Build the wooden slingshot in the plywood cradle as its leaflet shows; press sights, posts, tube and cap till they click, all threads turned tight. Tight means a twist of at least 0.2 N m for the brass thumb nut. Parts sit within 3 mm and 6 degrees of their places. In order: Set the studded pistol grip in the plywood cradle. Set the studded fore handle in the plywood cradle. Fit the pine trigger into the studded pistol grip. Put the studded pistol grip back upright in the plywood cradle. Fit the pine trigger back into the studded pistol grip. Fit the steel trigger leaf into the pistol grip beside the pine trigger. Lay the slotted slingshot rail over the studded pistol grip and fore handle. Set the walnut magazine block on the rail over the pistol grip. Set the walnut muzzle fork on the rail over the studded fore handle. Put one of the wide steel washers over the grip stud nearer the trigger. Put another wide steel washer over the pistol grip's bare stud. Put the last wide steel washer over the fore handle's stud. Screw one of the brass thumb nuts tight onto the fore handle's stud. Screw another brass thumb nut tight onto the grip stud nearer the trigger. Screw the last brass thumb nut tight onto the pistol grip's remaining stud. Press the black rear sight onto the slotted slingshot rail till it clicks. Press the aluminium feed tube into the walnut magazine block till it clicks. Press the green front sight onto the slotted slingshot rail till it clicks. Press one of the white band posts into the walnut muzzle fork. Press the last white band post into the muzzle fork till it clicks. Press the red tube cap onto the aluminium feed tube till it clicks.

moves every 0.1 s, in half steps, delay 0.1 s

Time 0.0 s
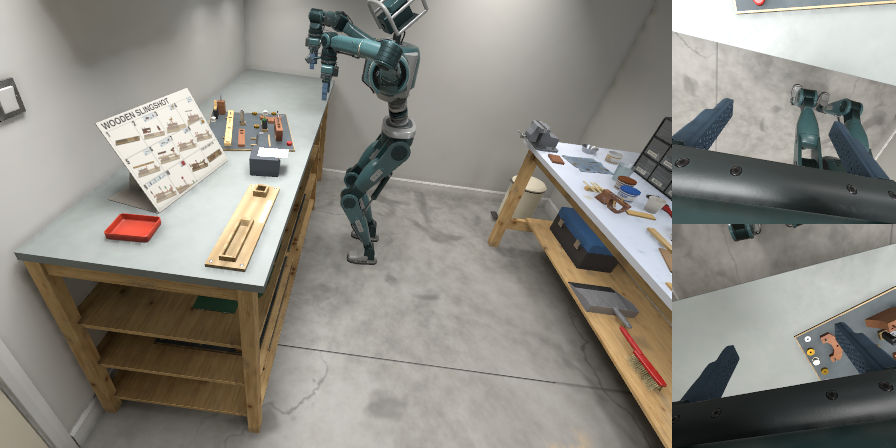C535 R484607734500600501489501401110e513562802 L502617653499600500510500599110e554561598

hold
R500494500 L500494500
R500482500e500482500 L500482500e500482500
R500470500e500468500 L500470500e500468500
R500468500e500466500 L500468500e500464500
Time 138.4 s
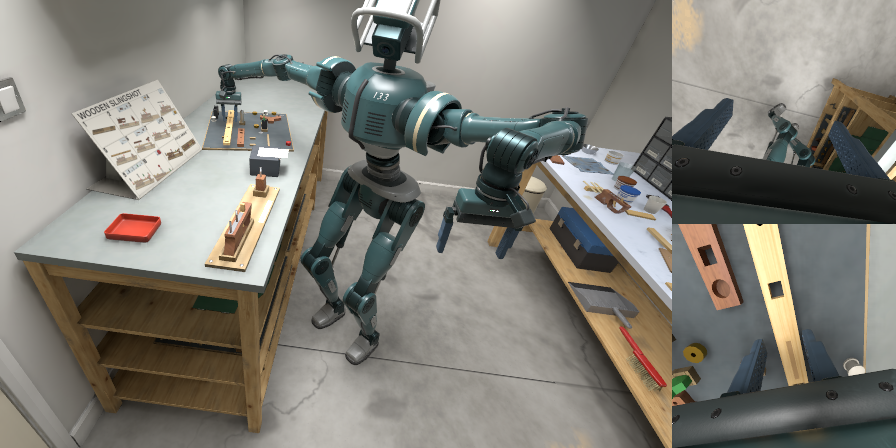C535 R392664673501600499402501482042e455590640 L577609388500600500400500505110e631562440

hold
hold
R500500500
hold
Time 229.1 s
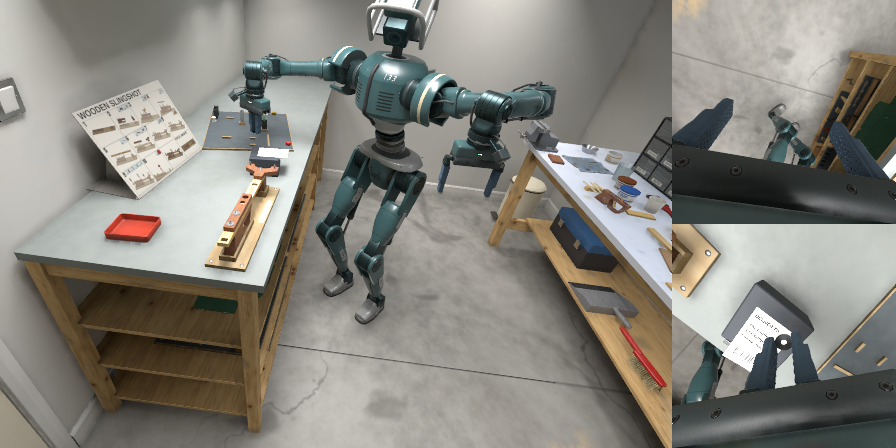C535 R440636571500600500419500558017e442595645 L592609448500600500400500505110e646563500

R535488372
R534494370
R533504373
R531524388
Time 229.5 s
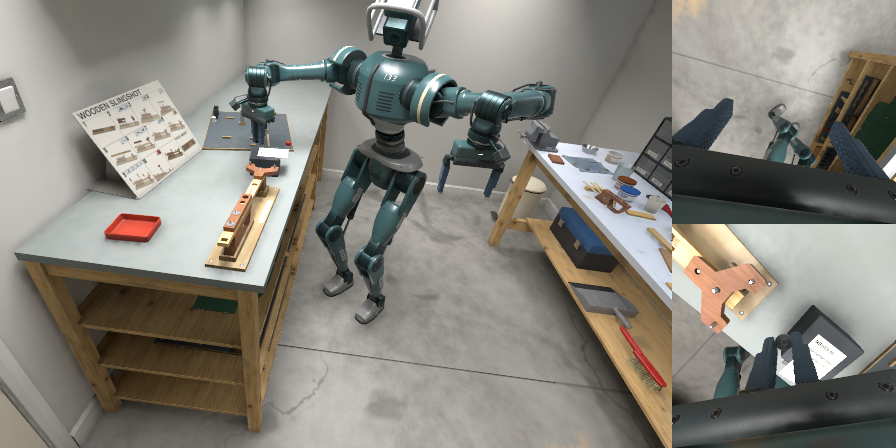C535 R448635543500600501419499558017e446594617 L592609448500600500400500505110e646563500

R523538407497500499500
R517538434
R510528459
R503516482
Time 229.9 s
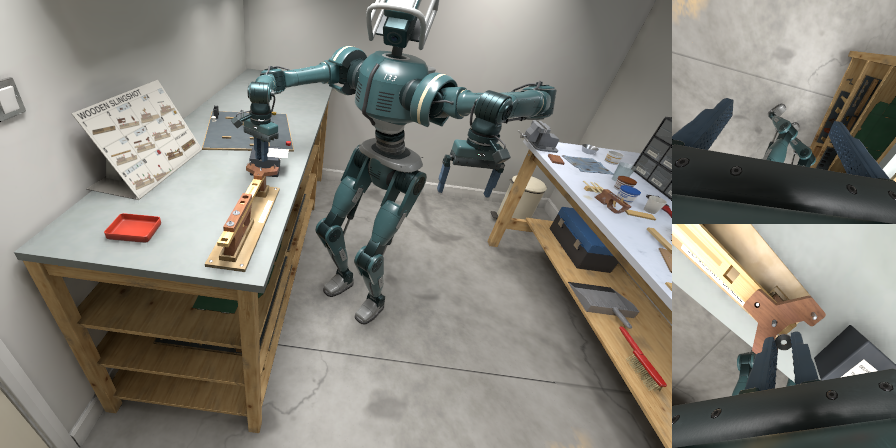C535 R452642528500600500419500558017e452596603 L592609448500600500400500505110e646563500

hold
hold
hold
R499502498
R498504497
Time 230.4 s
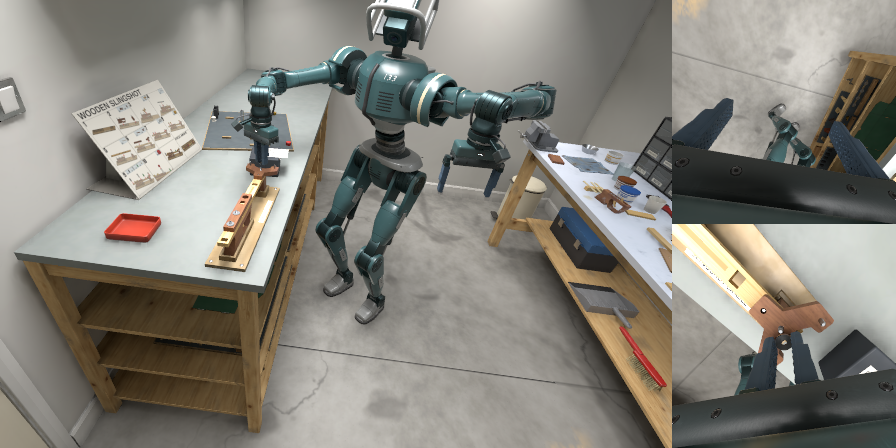C535 R452643528500600499419500558017e452596603 L592609448500600500400500505110e646563500

R500506496
R499508494501500502500
R499508494
R499506494
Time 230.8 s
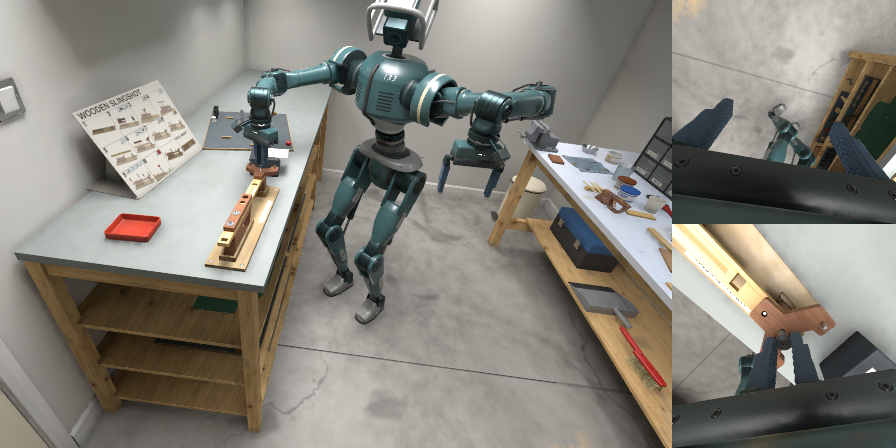C535 R451644526499600500419499558017e453596601 L592609448500600500400500505110e646563500

R498506497
R499508498
R499510498
R500510500
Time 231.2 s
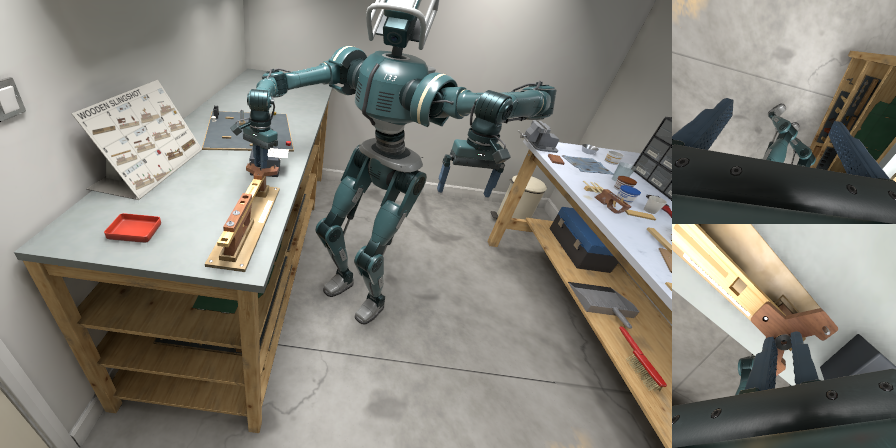C535 R451646526499600500419499558017e453597601 L592609448500600500400500505110e646563500

R500510500
R500510500
R500510500
R500510500
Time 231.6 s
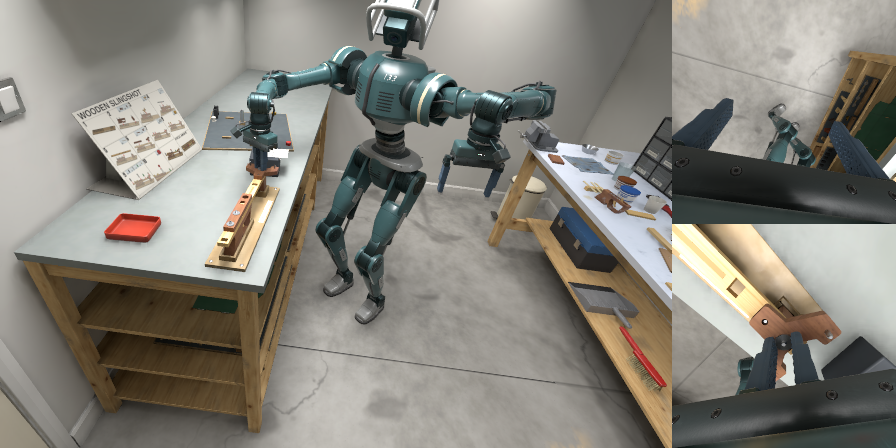C535 R451648526499600500419499558017e454598601 L592609448500600500400500505110e646563500

R500508500
R500500500
hold
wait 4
R498500501500500500513
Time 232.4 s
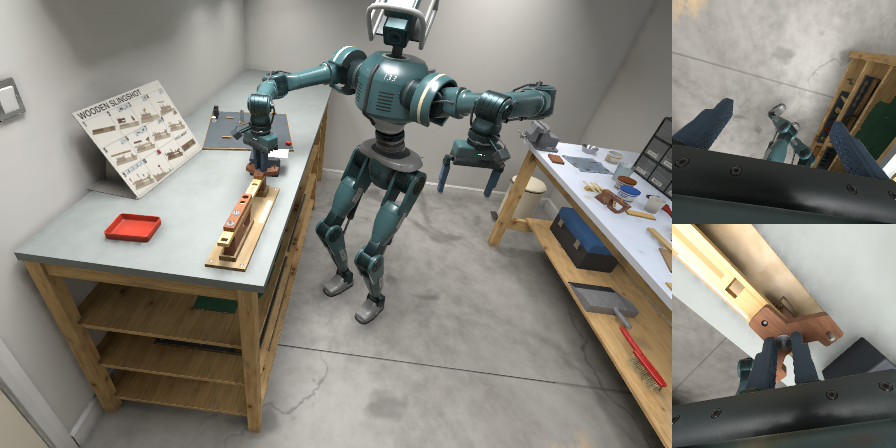C535 R451649526499600500419499558017e454598601 L592609448500600500400500505110e646563500

hold
hold
hold
hold
R500486500
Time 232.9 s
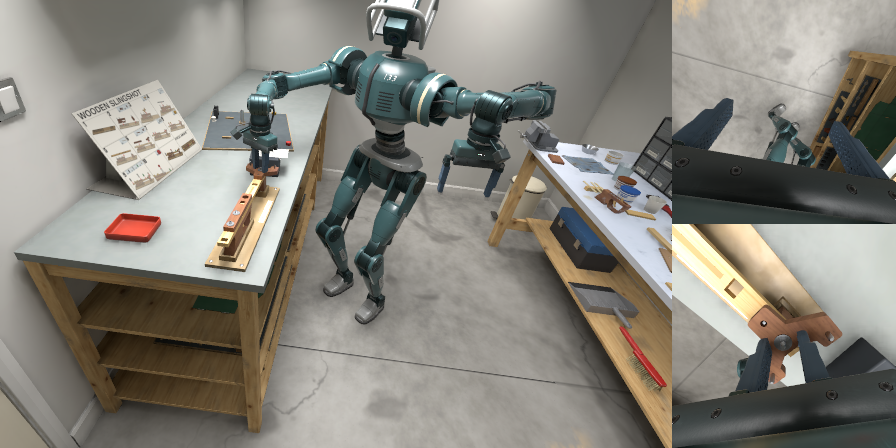C535 R451649526499600500419499558030e454598601 L592609448500600500400500505110e646563500

R501470502500500500509
R498458515
R494458536
R485474565500498500500
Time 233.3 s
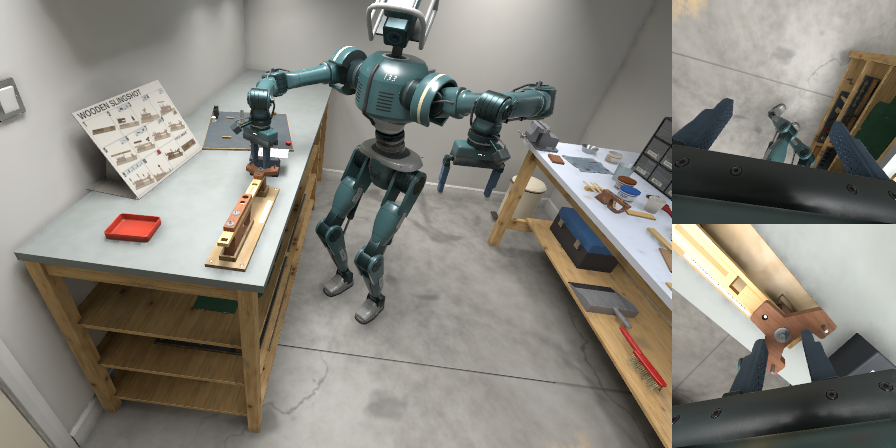C535 R451642528499600500419499558039e451595604 L592609448500600500400500505110e646563500

R482494590
R480508607
R480510610502498499500
R479510613
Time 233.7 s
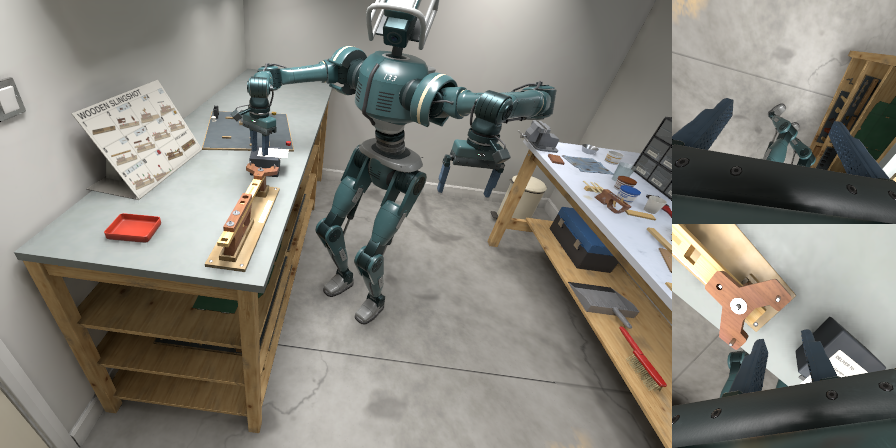C535 R447641547499600499418499557039e444597625 L592609448500600500400500505110e646563500

R479510613
R479512613500498500500
R478512611
R478510611
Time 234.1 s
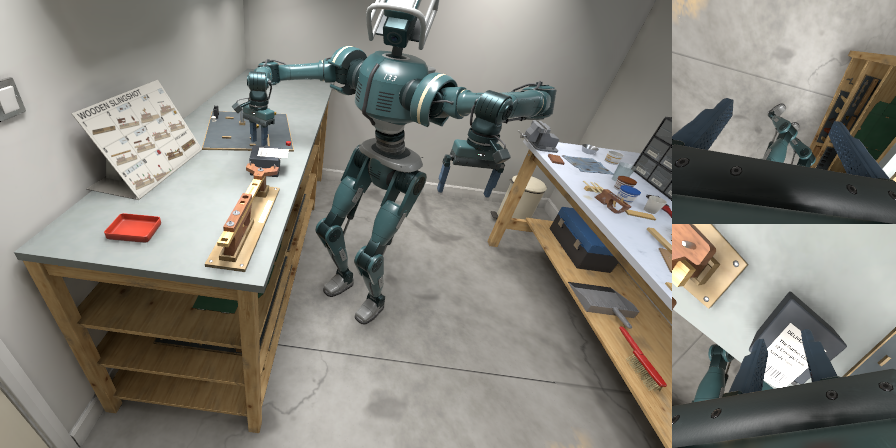C535 R442643571499600499417500556039e443597649 L592609448500600500400500505110e646563500

R478510611502498499500
R479510613
R479512613
R478510611500498500500
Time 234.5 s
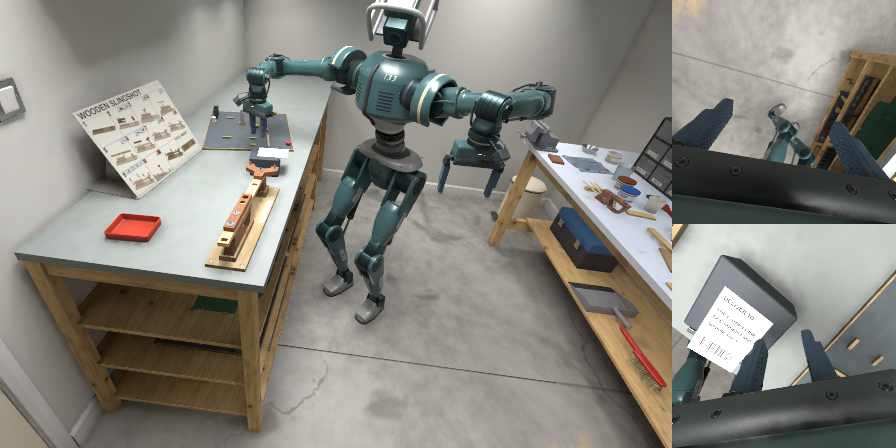C535 R438645595499600500417500555039e449594672 L592609448500600500400500505110e646563500

R478510611
R478510611
R478510611502498499500
R480510610
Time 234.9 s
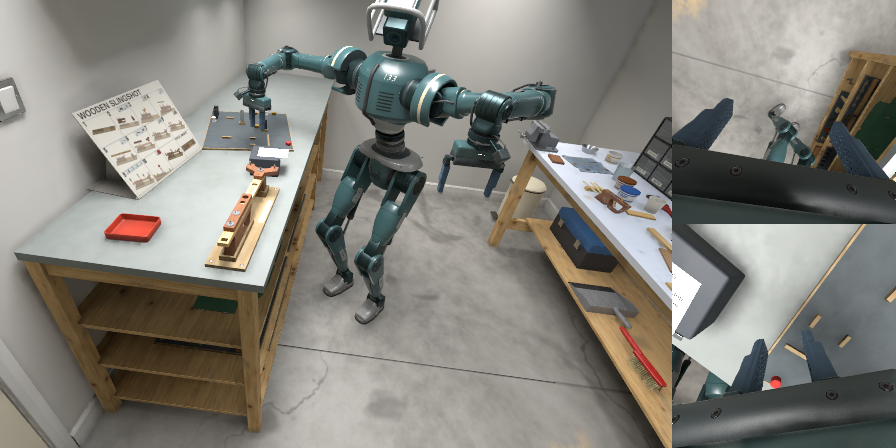C535 R433647619499600499416500554039e461588691 L592609448500600500400500505110e646563500

R478510611500498500500
R478510611
R478510611e560472546
R478510611501498502500
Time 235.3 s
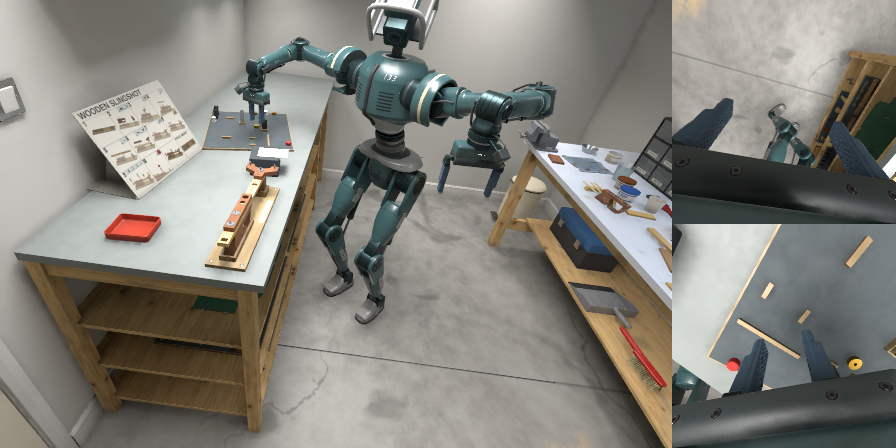C535 R428649643500600499415500553039e474580703 L592609448500600500400500505110e646563500

R478510611
R479510613
R478510611500498500500
R477512609
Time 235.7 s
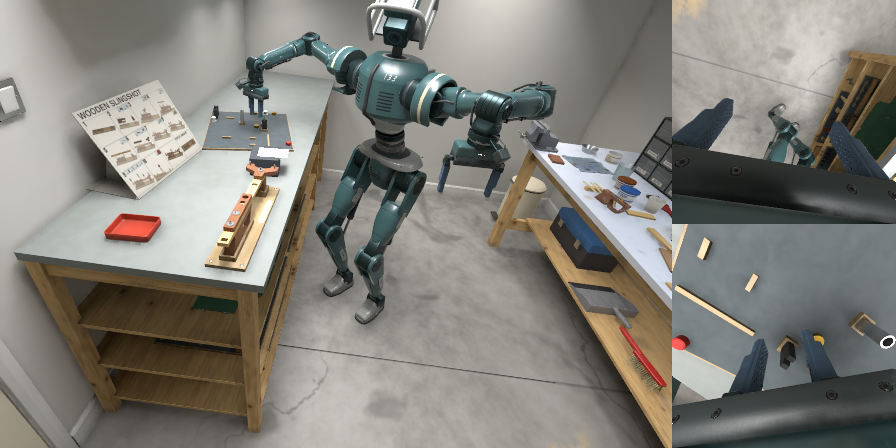C535 R424652666499600500415500552039e484576709 L592609448500600500400500505110e646563500

R478512611e522496510
R478514611502498499500e516500507
R478518611e507502503
R479526608500498500500e498510501
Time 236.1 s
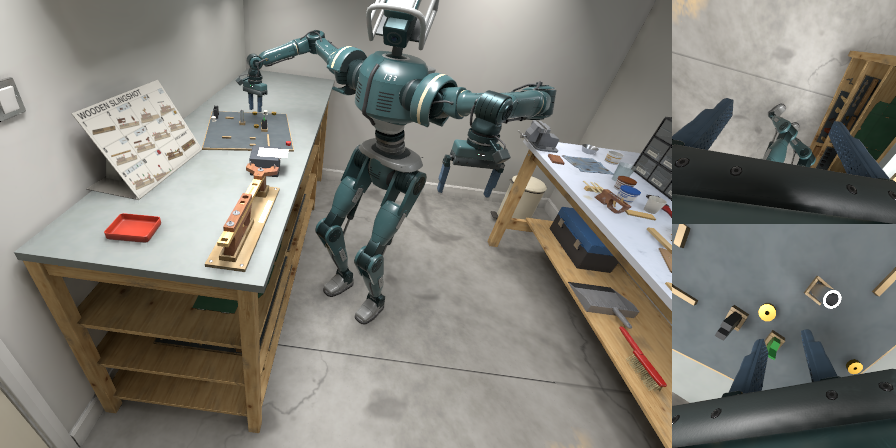C535 R419654690500600500414500551039e487575710 L592609448500600500400500505110e646563500

R479532606
R479534601501498502500
R479534594
R486528574
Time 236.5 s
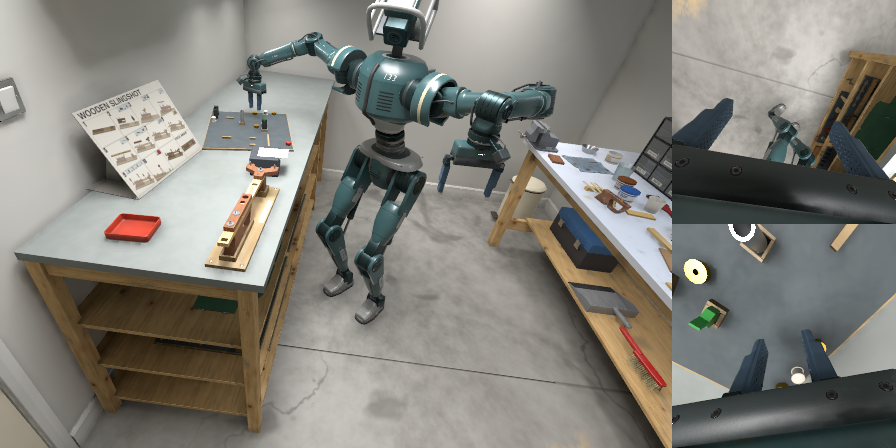C535 R415661712500600499414500550039e483579709 L592609448500600500400500505110e646563500

R490518550
R495508526
hold
hold
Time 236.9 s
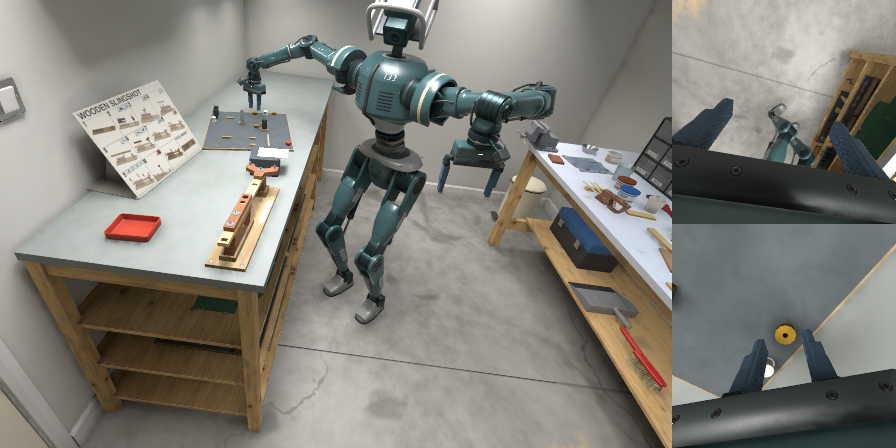C535 R413664722500600500414500550039e481580707 L592609448500600500400500505110e646563500

R499514498
R497528499
R497534499
R500530500
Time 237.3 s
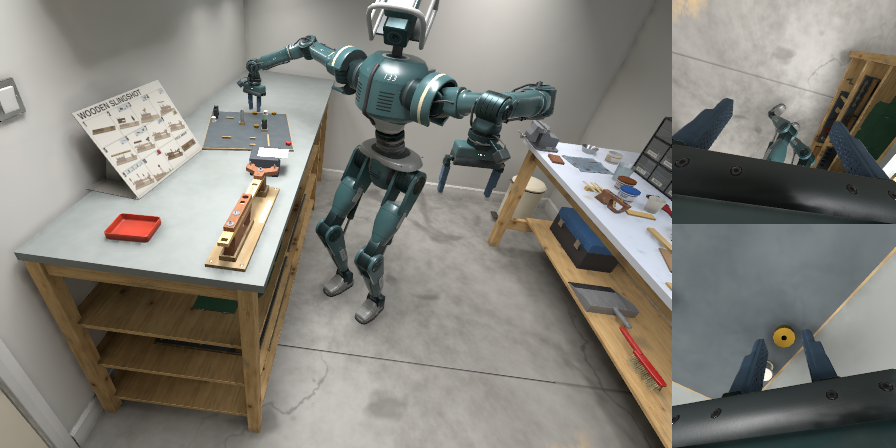C535 R412668721500600500413500550039e479582706 L592609448500600500400500505110e646563500

R502518499
hold
R500500500
R500500500500500500473
